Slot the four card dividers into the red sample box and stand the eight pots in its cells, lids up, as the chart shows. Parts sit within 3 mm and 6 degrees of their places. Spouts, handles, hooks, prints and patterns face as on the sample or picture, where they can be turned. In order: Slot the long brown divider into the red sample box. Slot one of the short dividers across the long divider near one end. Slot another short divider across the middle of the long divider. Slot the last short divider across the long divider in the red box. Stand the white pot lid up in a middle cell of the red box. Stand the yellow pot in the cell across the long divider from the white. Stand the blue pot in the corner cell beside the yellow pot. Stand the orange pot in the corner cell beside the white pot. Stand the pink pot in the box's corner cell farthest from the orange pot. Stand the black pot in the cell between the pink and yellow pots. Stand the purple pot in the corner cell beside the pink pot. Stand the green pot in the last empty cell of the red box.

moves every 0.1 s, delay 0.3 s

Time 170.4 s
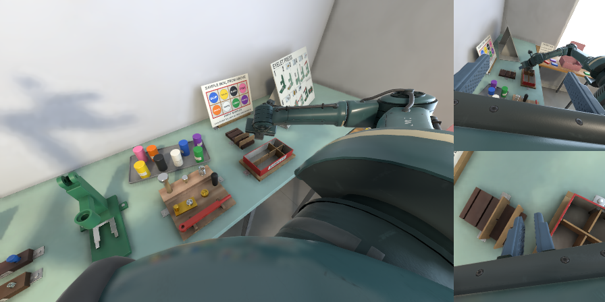C544 R535609388515579559597500475016e595545327 L402508305581507558558493419110e380556223 E464545

R483502507500517500500
R483502508501517500500
R483502507500517500500
R483502506500517500500
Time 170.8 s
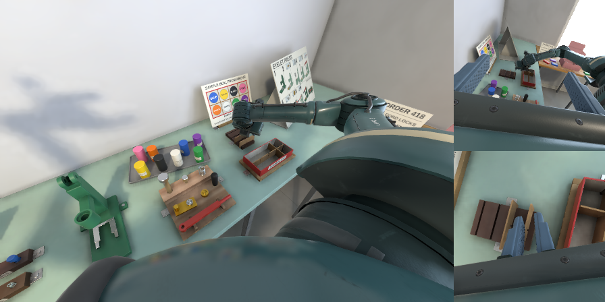C544 R528610392531579553586500450016e581551335 L402508305581507558558493419110e380556223 E464545

R483504506500517500500
R485506506500515500500
R490509504500510500500
R495511502500505500500
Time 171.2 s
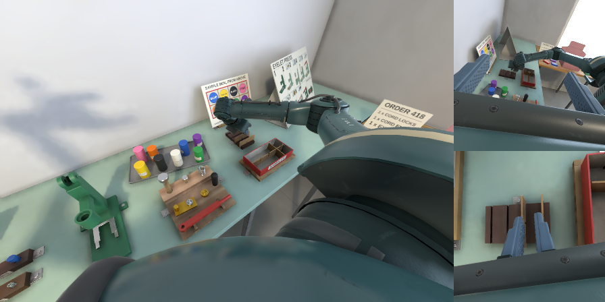C544 R520611395544579543570500428016e566555341 L402508305581507558558493419110e380556223 E464545

R498508500
hold
R500500500
hold
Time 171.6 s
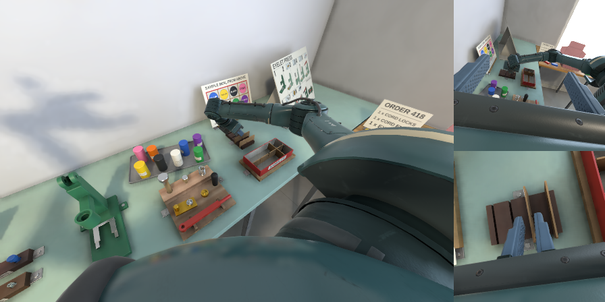C544 R516615396550579537559500420016e555559343 L402508305581507558558493419110e380556223 E464545

hold
R500503500
R500507500
R500510500
R500511500
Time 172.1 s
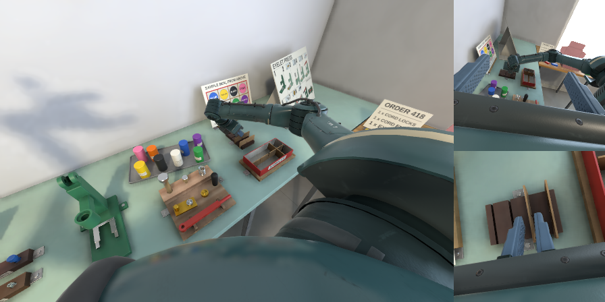C544 R516615396549579537560500420016e555559343 L402508305581507558558493419110e380556223 E464545

R500510500
R500508501
hold
R500501500
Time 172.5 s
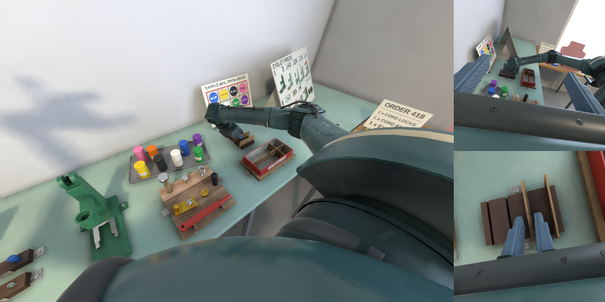C544 R516620396549579537560500420016e554561342 L402508305581507558558493419110e380556223 E464545

R500500499500500500484
hold
hold
hold
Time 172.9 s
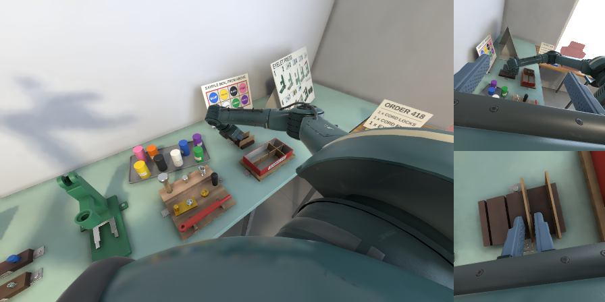C544 R516621397549579537560500420016e554561342 L402508305581507558558493419110e380556223 E464545

R500499500
R500494500
R500487501500499500500
R500482501500493500500
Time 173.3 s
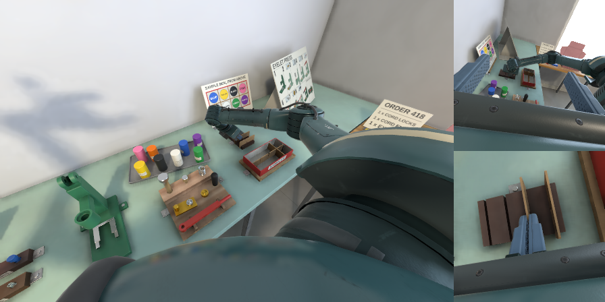C544 R516621396549579537560500420002e554561342 L402508305581507558558493419110e380556223 E464545

R499479502500487500500
R498476502499484500500
R499477500499483500500
R505484495499482500500
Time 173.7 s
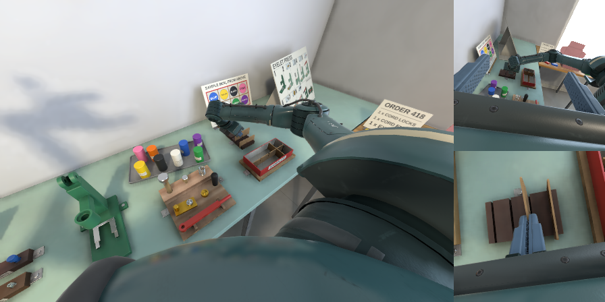C544 R516614397545579542568500426002e558558342 L402508305581507558558493419110e380556223 E464545

R511492490499481500500
R515498487499482500500
R516500485499482500500
R517500484499482500500
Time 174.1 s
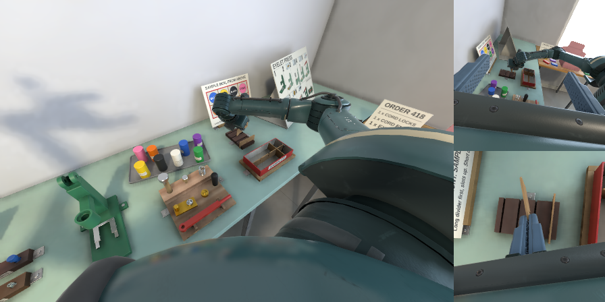C544 R518606395534580550583499445002e566554341 L402508305581507558558493419110e380556223 E464545

R517500484499482500500
R516500484499482501500
R517501484499482500500
R517501484499482500500
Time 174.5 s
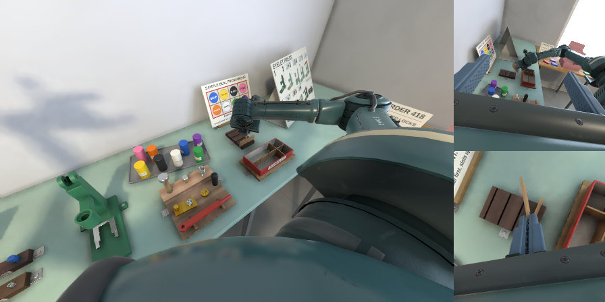C544 R526606388516580557597499474002e586549333 L402508305581507558558493419110e380556223 E464545

R517500484499482500500
R517500483499481500500
R517501482499481500500
R517501483499482500500
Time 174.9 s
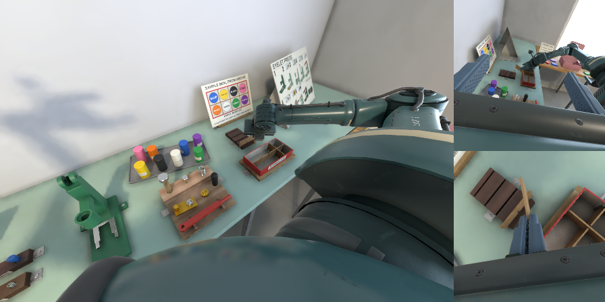C544 R532606381502581558600499498002e597543325 L402508305581507558558493419110e380556223 E464545

R517500483499482500500
R517500482499482500500e518483468
R516501482499482500500
R514503484499483500500
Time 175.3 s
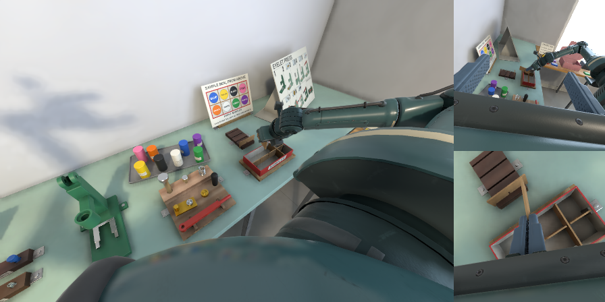C544 R541606373483582555595499530002e610532309 L402508305581507558558493419110e380556223 E464545

R512504487499484500500
R508505493500488500500
R503506497500492500500
hold
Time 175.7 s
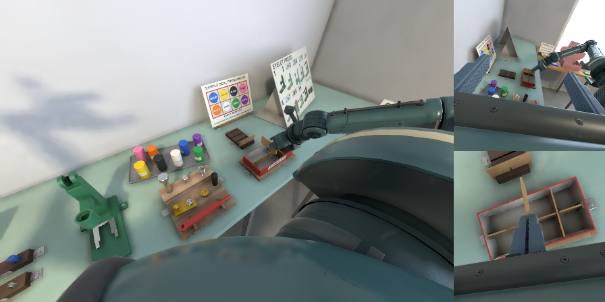C544 R546607366471583548586500551002e614527300 L402508305581507558558493419110e380556223 E464545

hold
hold
R500501500
R499503500
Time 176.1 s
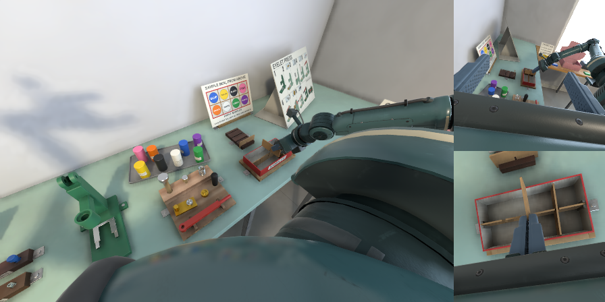C544 R548609365466583545580501560002e614524298 L402508305581507558558493419110e380556223 E464545

R498504501
R499505500499500500500
R500505500
hold
R499502501
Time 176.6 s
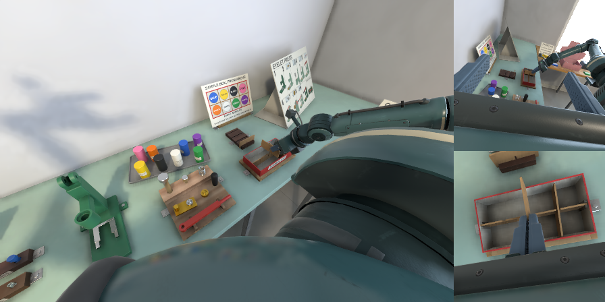C544 R547610365466583545580501560002e614525299 L402508305581507558558493419110e380556223 E464545

R499502501502500501500
R500503500503500501500
R500503500503500502500
R500504499
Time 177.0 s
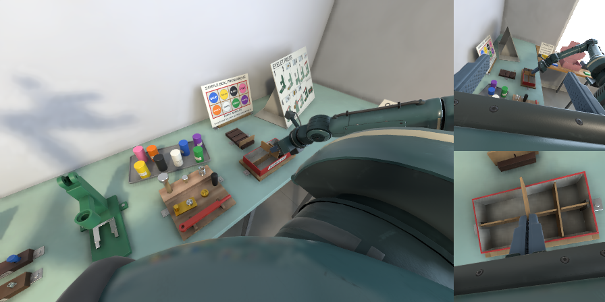C544 R547611365466583545580501560002e614525300 L402508305581507558558493419110e380556223 E464545

R500505499501500501500
R500506499501500501500
R500507499
R500509500
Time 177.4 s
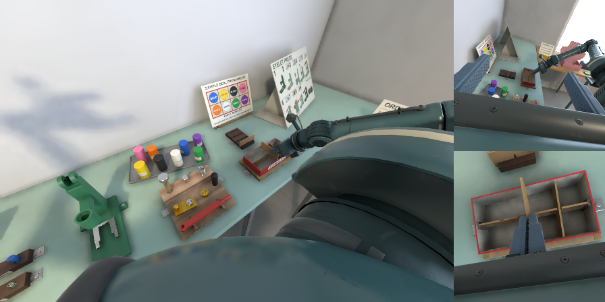C544 R547613365464580548580500560002e614526299 L402508305581507558558493419110e380556223 E464545

R500510500
R500501501500500500500
R500500500499500499500
hold
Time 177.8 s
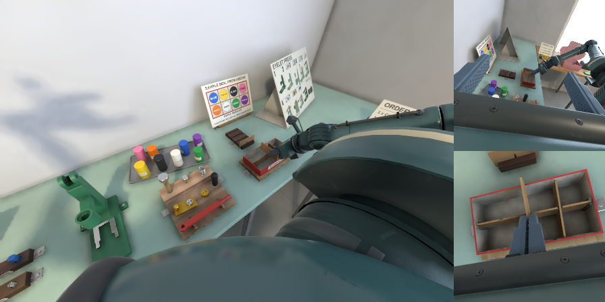C544 R547614365463579549580501560002e615527299 L402508305581507558558493419110e380556224 E464545

R500500500
hold
hold
hold
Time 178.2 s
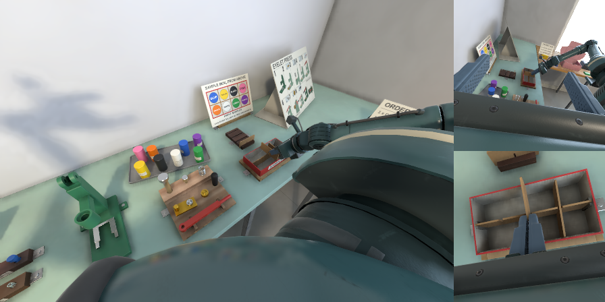C544 R547614365463579549580500560002e614527299 L402508305581507558558493419110e380556223 E464545

R500502500
R500504500
R500506500499500500500
R500509500
R500511500
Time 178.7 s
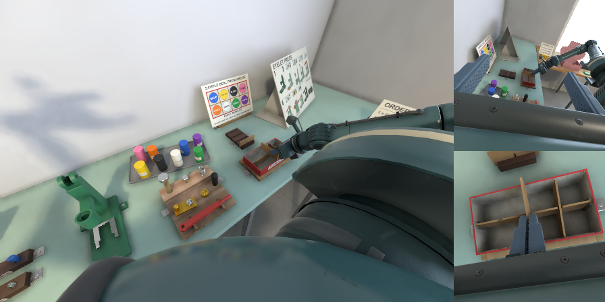C544 R547614365463579549580500560002e614527299 L402508305581507558558493419110e380556223 E464545

R500513500
R500514500
R500514500
R500513500
